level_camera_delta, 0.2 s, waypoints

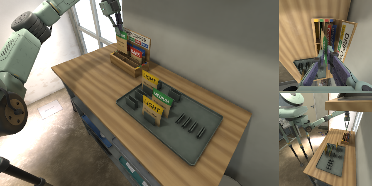R -101 284 757, 31 95 -6, 69 -18 70, 8. Base. Camera 502, 1 71 71, 100 -2 0

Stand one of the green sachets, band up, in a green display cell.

R492510512501500500499 B500500500
